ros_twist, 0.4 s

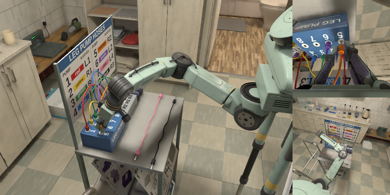R 817 146 132, 41 -10 -90, 24 97 1, 14. Camera 479 859 858, 17 -78 -60, -98 -20 -1

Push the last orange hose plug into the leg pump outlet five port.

twist: {linear: {x: 0.001, y: 0.000, z: -0.051}, angular: {x: 0.03, y: 0.11, z: 0.00}}
gripper: {position: 0.008}
